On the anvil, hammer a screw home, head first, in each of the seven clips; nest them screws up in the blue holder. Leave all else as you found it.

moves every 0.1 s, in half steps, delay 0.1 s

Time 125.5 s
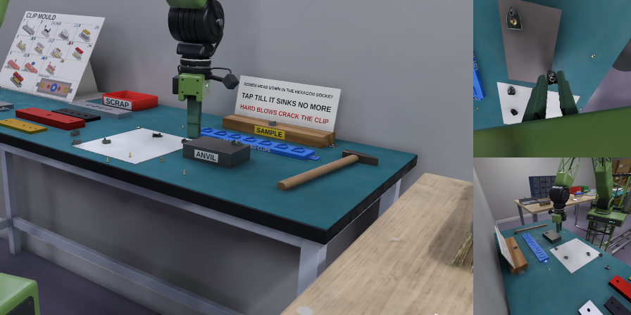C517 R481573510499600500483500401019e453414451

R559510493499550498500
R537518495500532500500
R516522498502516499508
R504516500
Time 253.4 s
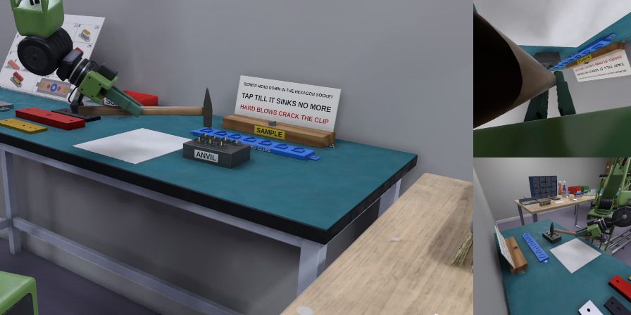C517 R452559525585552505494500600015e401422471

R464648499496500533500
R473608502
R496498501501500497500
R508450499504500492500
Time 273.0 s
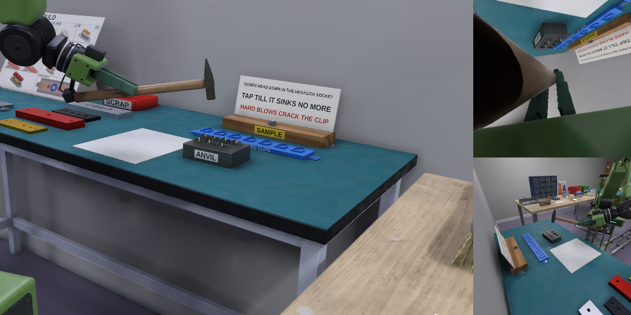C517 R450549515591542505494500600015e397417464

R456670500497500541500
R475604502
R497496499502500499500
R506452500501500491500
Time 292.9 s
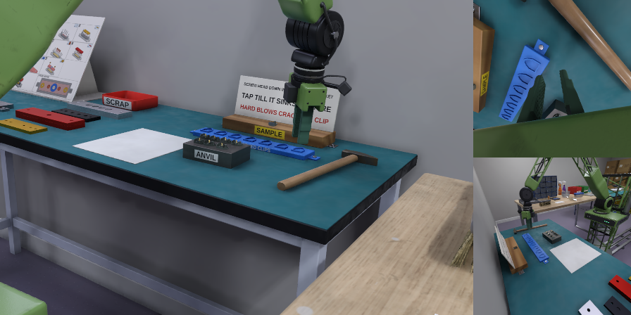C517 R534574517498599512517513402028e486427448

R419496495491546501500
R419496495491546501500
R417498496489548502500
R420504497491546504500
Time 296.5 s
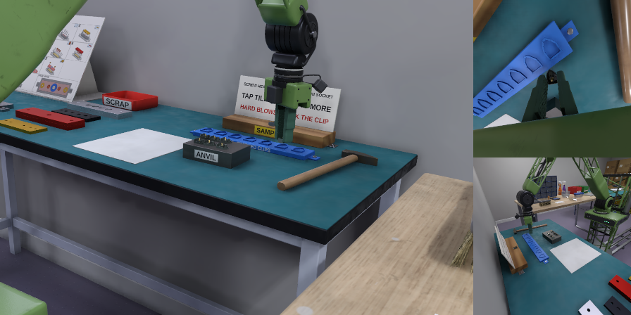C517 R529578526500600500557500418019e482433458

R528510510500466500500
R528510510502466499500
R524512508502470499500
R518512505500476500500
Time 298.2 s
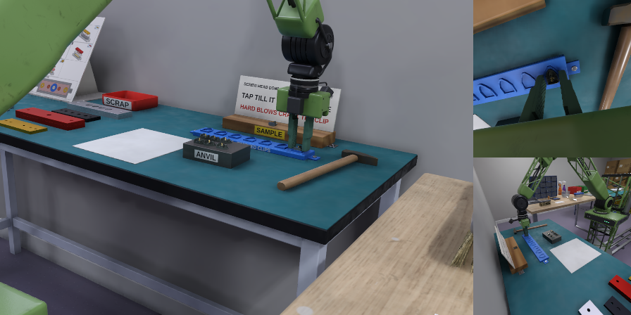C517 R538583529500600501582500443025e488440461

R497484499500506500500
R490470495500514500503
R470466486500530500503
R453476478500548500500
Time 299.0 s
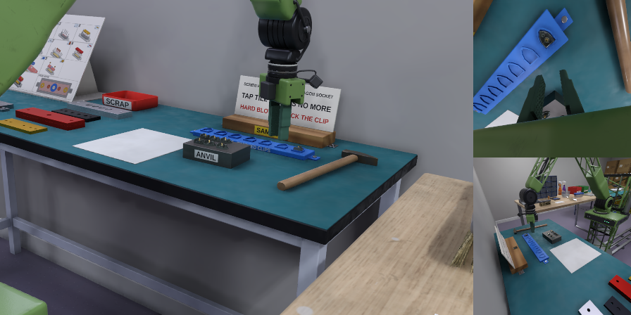C517 R523574522501600501544500410028e479429455

R436490470498562501500
R434490471501562502500
R435492468501562502500
R435496468498562501500
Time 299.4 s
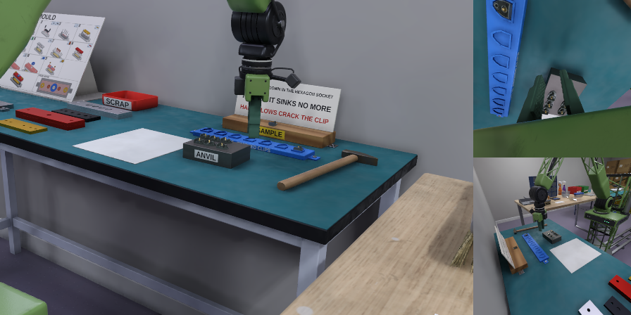C517 R509572515500600501498501400028e470422452

R437502472498558501500
R443508475498554501500
R459512481500544500500
R475516490500530500500
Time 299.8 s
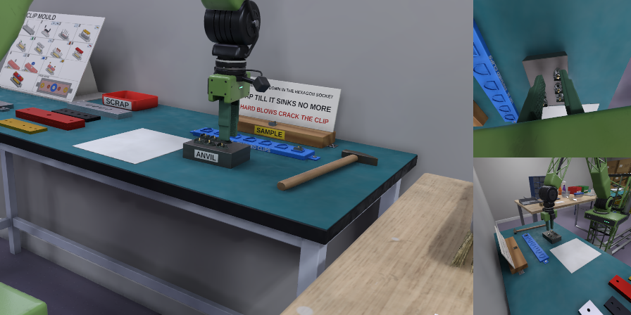C517 R496573509500600500457500410028e463417450

R490510495499514503500
hold
R500500500500500500500
hold
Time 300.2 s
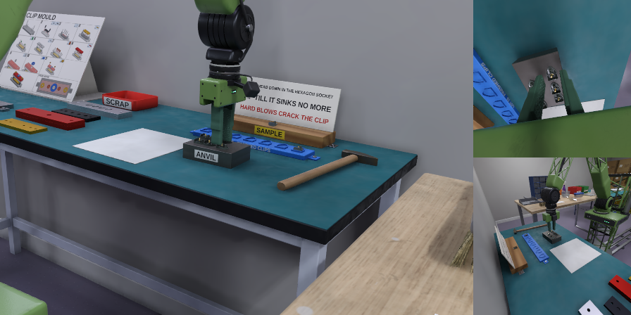C517 R493575508500600500448500415028e462417450

hold
R502508499
R503518501500500500489
R501516502
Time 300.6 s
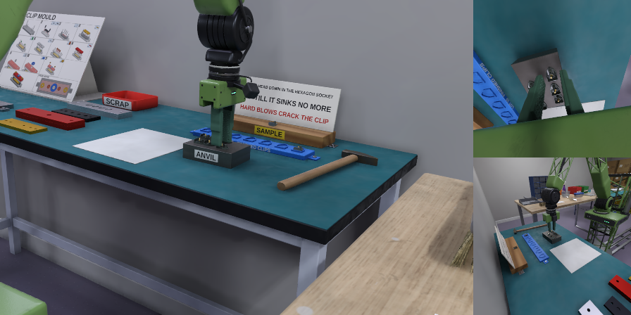C517 R493576508500600500448500414027e462417451

R500506500
hold
hold
R503486501500494500500
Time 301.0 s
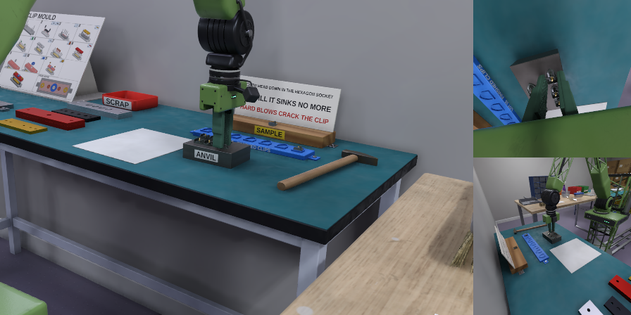C517 R494577509500600500448500414019e463418452

R508472505500486500500
R522472516500468500500
R538484530500452500500
R547496536500442500500
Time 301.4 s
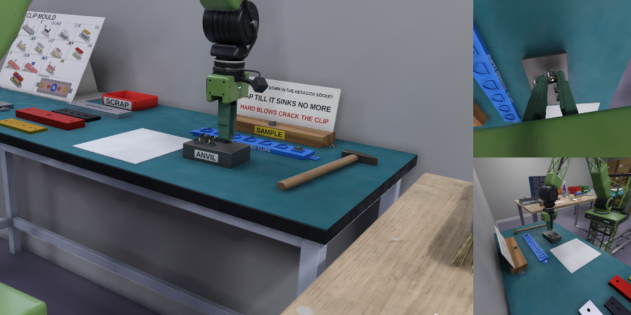C517 R497573511500600500464500407019e463417450

R551502539500438500500
R552508540500438500500
R553510538500438500500
R552512536502438499500
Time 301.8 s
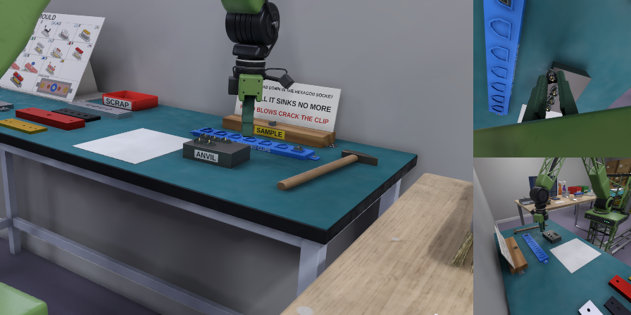C517 R508573520500600500510500400019e469422454

R551514539502438499500
R549516540500438500500
R551518539500438500500
R549520535502440499500
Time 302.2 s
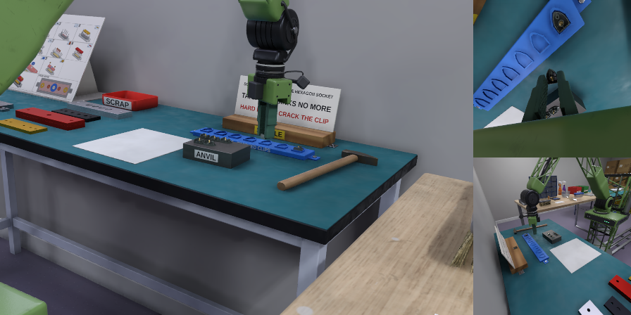C517 R519576528500600500554500416019e475430459

R544518531502446499500
R532518524500458500500
R520516516500470500500
R507510507500484500500
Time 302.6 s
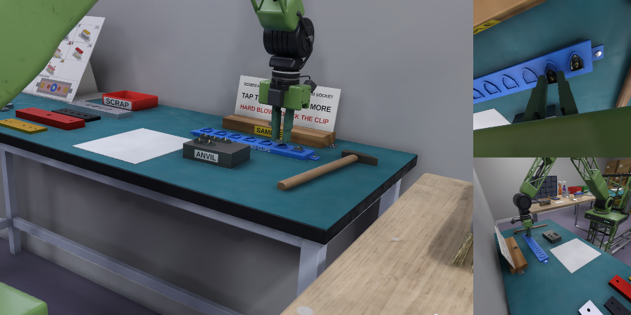C517 R528580534499600500581500441019e482438463

hold
R500500500502500499500
hold
hold
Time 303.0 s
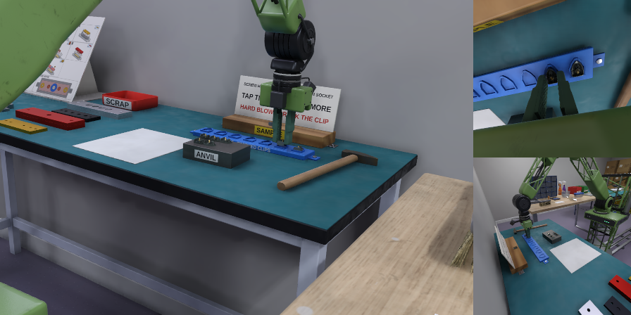C517 R528581535500600500583500445019e482439464

R500500500497502502500
R500502500496504505500
R500506500
R500506500
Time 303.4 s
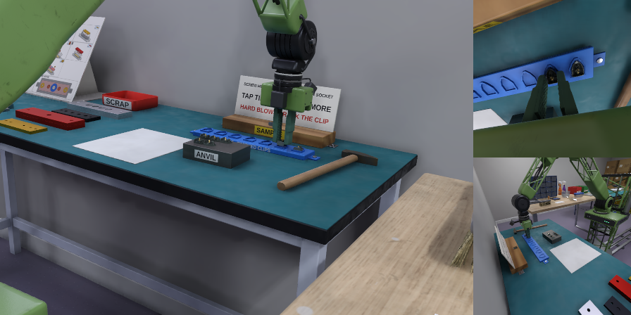C517 R528582535498600499582501443019e483440464

R500506500
R500506500500500500506
hold
R500500500
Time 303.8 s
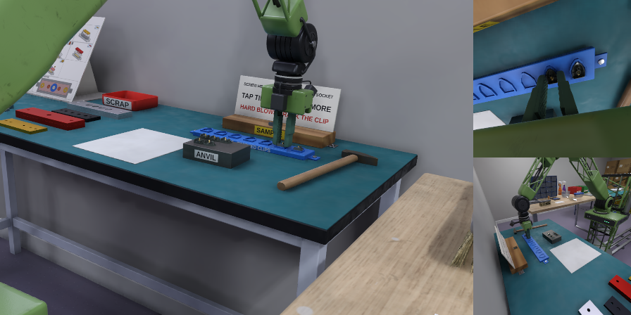C517 R528583535498600499582501443022e483441465

hold
hold
hold
R497486499500506500500
R492472495500514500503
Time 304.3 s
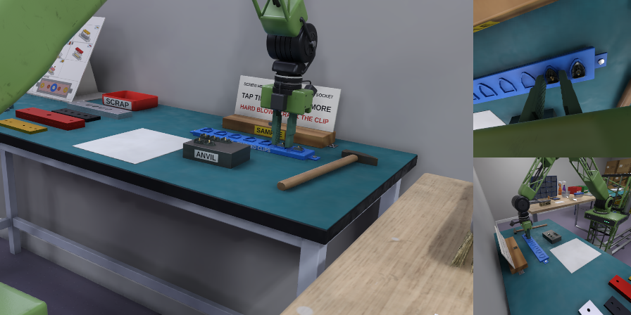C517 R528583535498600499582501443025e483441465

R476468489500532500500
R463478483500548500500
R455484481499556498500
R454484480499560498500
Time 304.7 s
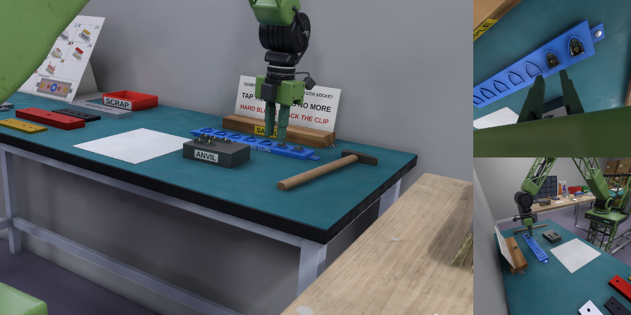C517 R522577532498600499563501423028e480435462

R451486479500562500500
R453486478502562499500
R451488479499560498500
R450492478499560498500
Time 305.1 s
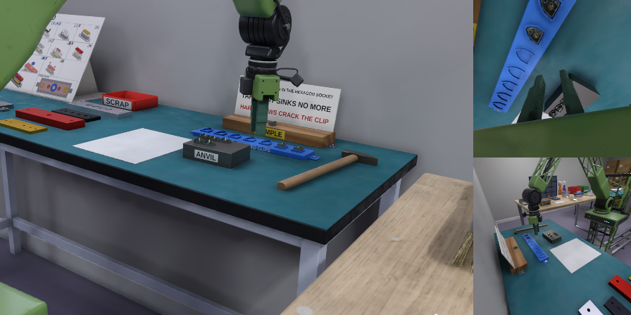C517 R512574527499600500521501402028e473428458

R452494476500562500500
R450494477500560500500
R452500481500558500500
R457506480498554501500
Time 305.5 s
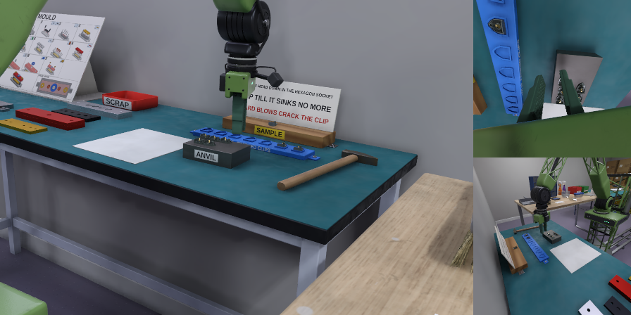C517 R501572522500600501476501403028e466422456

R471510485498542501500
R484512494500528500500
R493510497500514500500
hold
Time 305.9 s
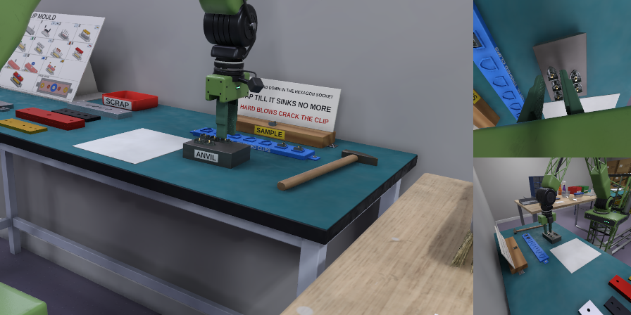C517 R495575520500600500450500414028e462421455

hold
hold
R500508500
R500516500500500500489
R501514502
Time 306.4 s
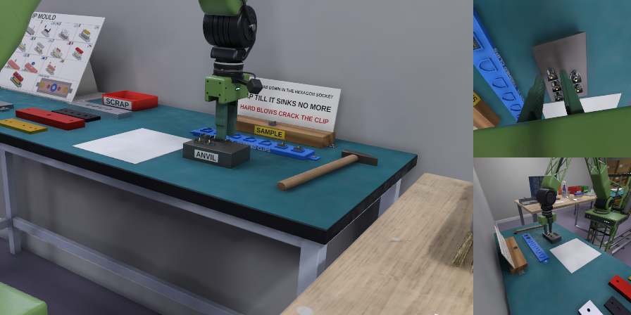C517 R495575520500600500449500414028e463421456

R500506500
R500504500
hold
hold
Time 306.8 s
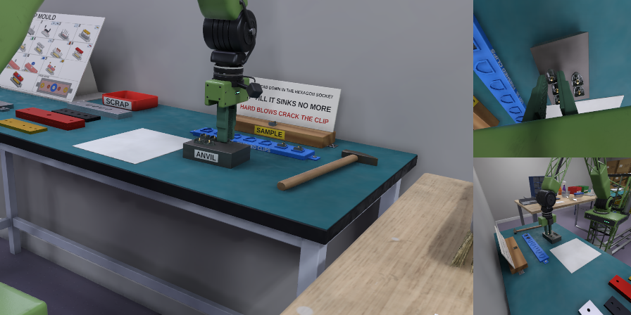C517 R495577520500600500449500414019e463422457

R500504500500500500508
hold
hold
hold
R500498500
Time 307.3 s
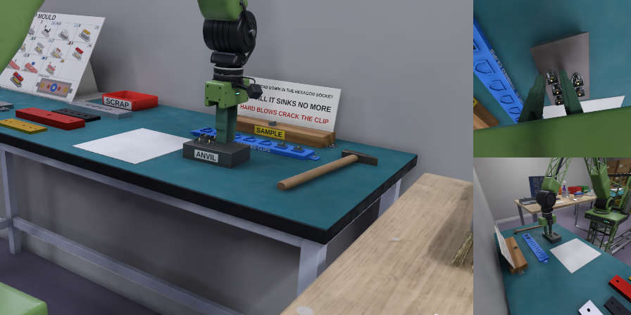C517 R495578520500600500449500414027e463423457

hold
hold
R500500500500500500490
hold
hold
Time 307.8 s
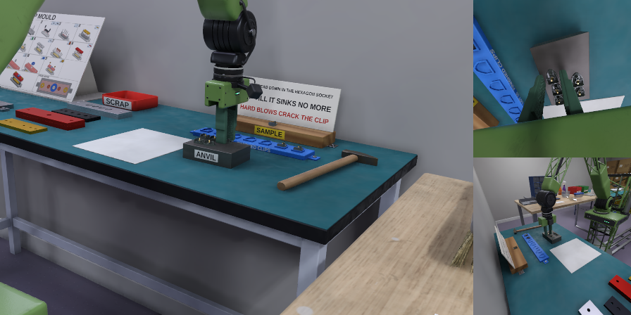C517 R495577520500600500449500414027e463423457

hold
hold
hold
R504488502500494500500
R509476506500484500500
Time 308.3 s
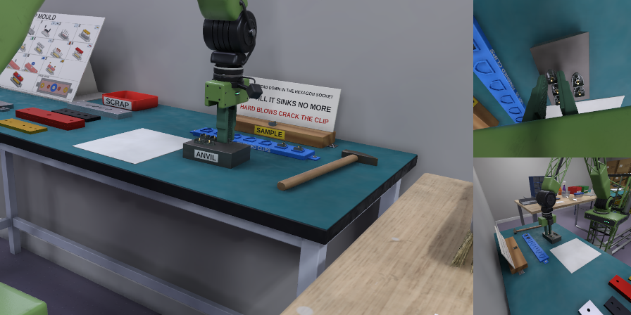C517 R495577520500600500449500414019e463423457

R519482514500466500500
R528498525500452500500
R534506531500444500500
R534506531500440500500
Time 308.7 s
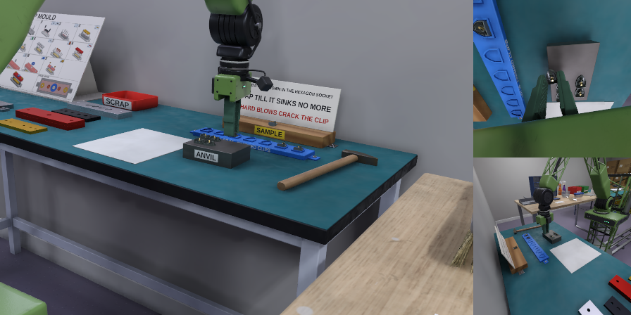C517 R499574523500600500471500404019e465423457

R534506531500438500500
R534508531500438500500
R536510529500440500500
R536510529502440499500
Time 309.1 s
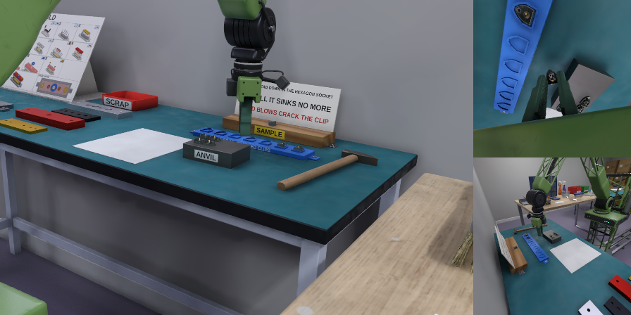C517 R507576530499600500517500401019e469428461

R534512531502440499500
R533512529500440500500
R532514527500442500500
R528514525500448500500
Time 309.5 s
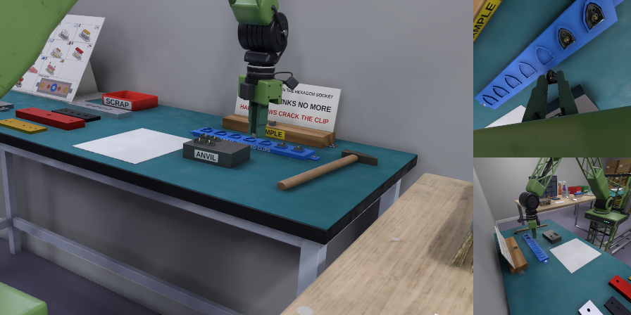C517 R514578536500600500559500419019e473434465

R522512519502458499500
R514510510502472499500
R506506506500486500500
hold
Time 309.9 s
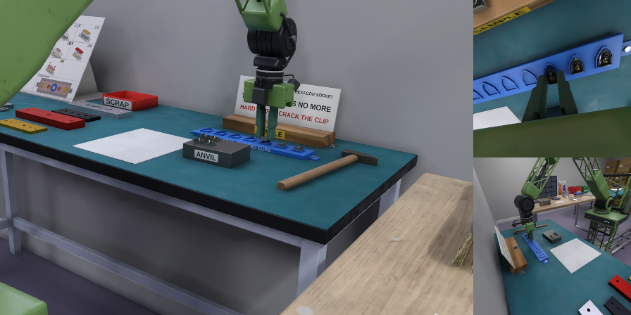C517 R519581540500600500581500442019e477439467

R500500500
hold
hold
R500502500499500503500
R500502500500502507500
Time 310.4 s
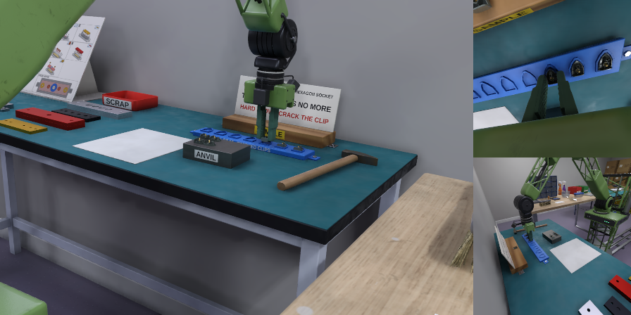C517 R519581541499600500583500444019e477439468

R500506500
R500506500
R500506500
R502504499500500500506
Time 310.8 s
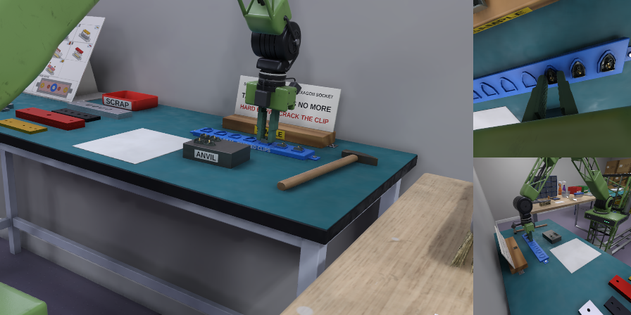C517 R519582541496600500582503443019e478440468

R500502500
hold
hold
hold
hold
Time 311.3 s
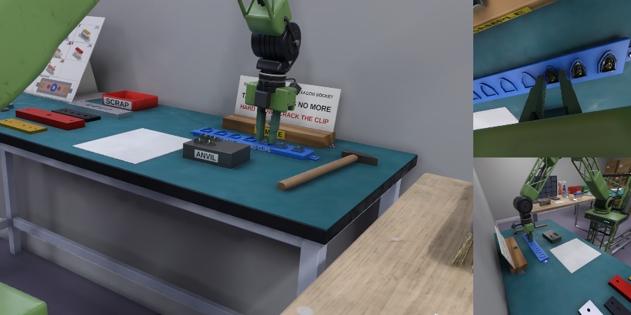C517 R519583541496600500582503443025e478441468

R500486500500504500500
R498470497500510500503
R488466489500520500500
R479474482499530498500
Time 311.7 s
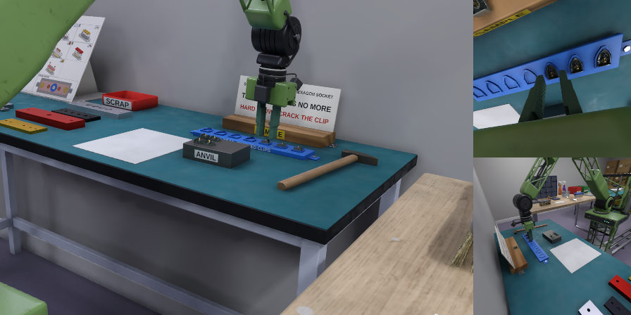C517 R519578540496600500579503438028e477439467

R475482480499534498500
R474484478500536500500
R472488475500536500500
R470490476500534500500
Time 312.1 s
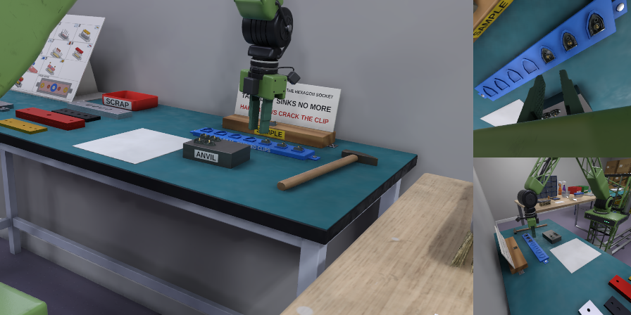C517 R513575536497600501560502420028e473433463

R470490476499534498500
R470492476499534498500
R469494477500534500500
R470492476500534500500
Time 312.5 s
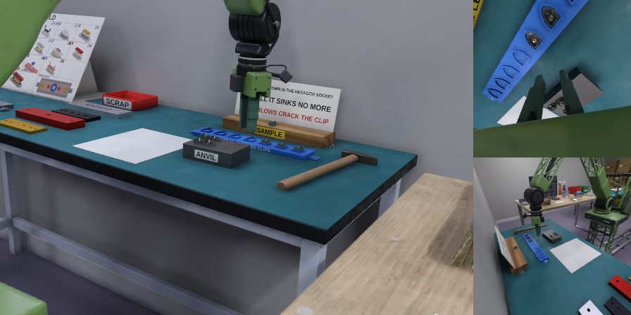C517 R507573530498600501537501407028e469427459

R472494475500534500500
R472496475498534501500
R472496475497536499500
R470498476499536498500
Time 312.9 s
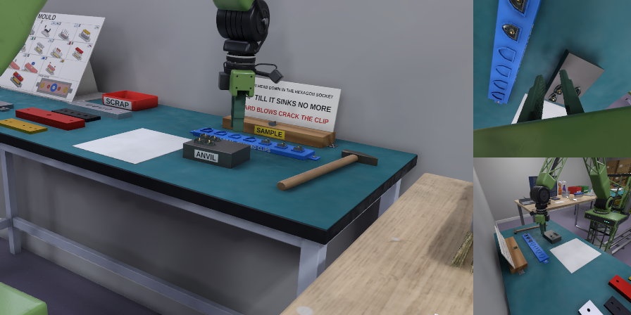C517 R501572525499600501511501401028e465423456

R469498475500534500500
R469500475500534500500
R470500476498534501500
R470504476497534499500
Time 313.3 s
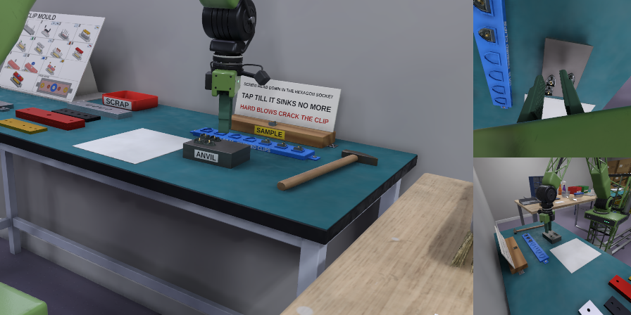C517 R494571519500600501485501401028e461419454

R472508475499534498500
R473508477500534500500
R478512481498530501500
R485516488498524501500
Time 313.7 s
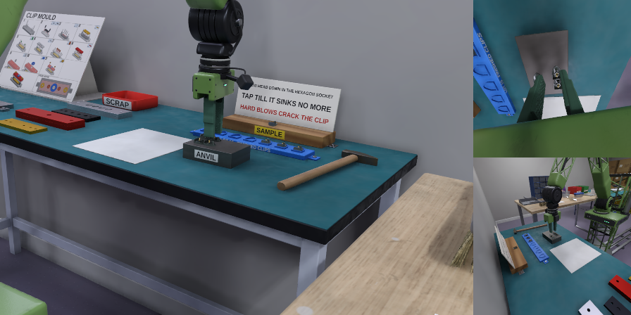C517 R488573514500600500460500408028e458417452

R491512494500512500500
hold
R501500502500500500500
R501500502
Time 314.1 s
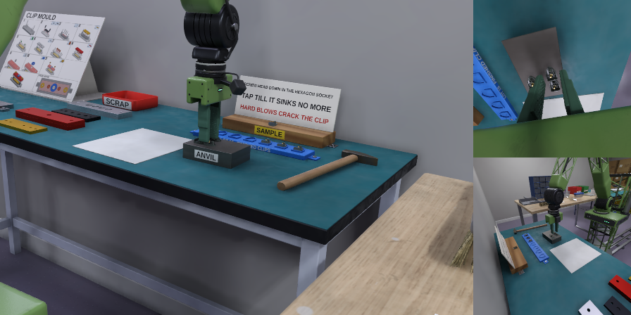C517 R486575513500600500453500412028e457417453

hold
R500508500
R503518501
R503514501
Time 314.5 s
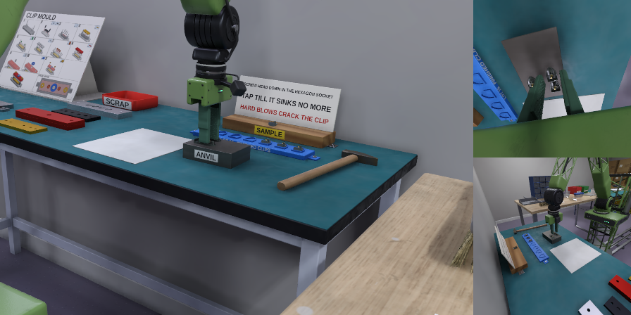C517 R487576513500600500453500412028e458418453

R500506500
hold
R500502500500500500489
hold
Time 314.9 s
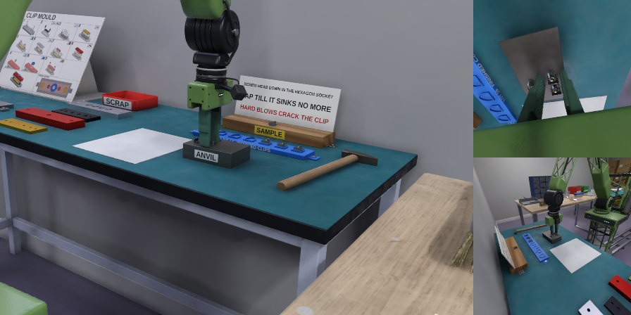C517 R487578513500600500453500412028e458419455

hold
hold
hold
hold
R502484503500496500500
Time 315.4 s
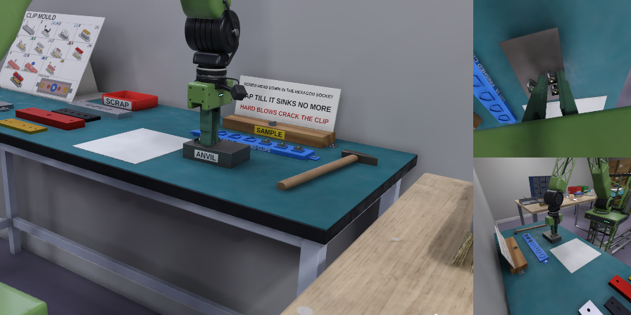C517 R487578513500600500453500412019e458419455

R504470507500488500500
R510472515500478500500
R515484524500470500500
R520492528500466500500
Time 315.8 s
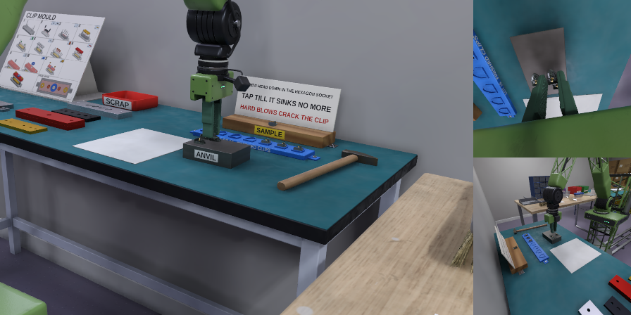C517 R488573515500600500461500408019e458417453

R521494529500464500500
R522500531500464500500
R522502531500466500500
R522502531500466500500
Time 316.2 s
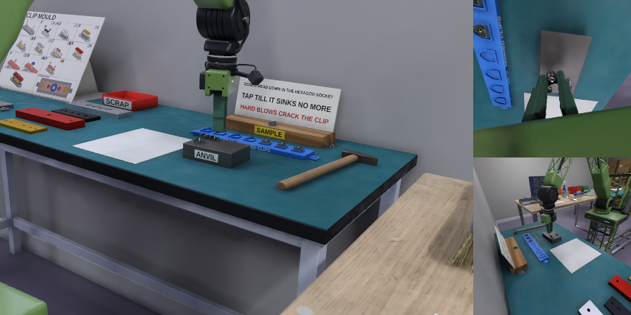C517 R492572521500600500487500401019e460420455

R519502530500466500500
R521504529500466500500
R521506529502464499500
R521508529502464499500
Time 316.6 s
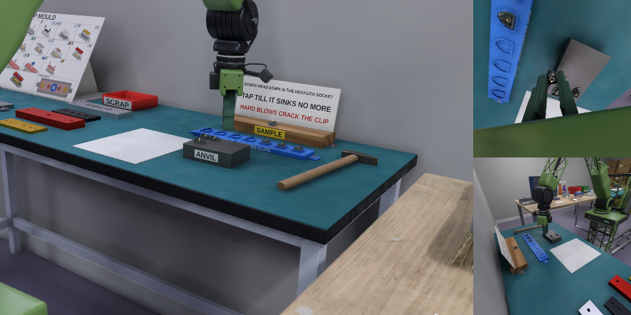C517 R497572528500600499513499401019e462423459

R521506529500466500500
R521508529500466500500
R521508529500466500500
R521508529500466500500
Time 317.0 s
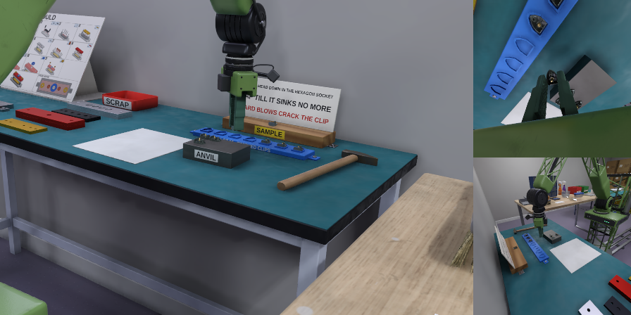C517 R502574534500600500539500408019e465428462

R521512529500466500500
R519514530502466499500
R518512529502464499500
R519514526500464500500
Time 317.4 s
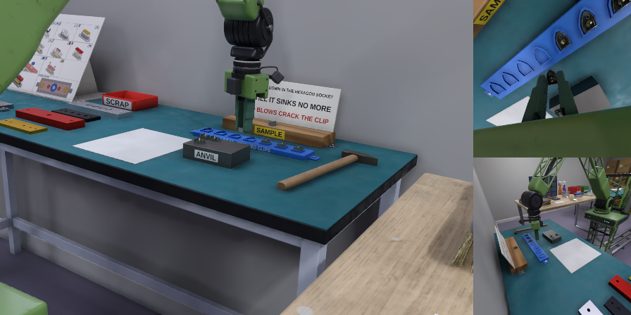C517 R506576541500600500561500421019e468433467

R519518526500466500500
R515520519500472500500
R509518513500476500500
R504514507500486500500
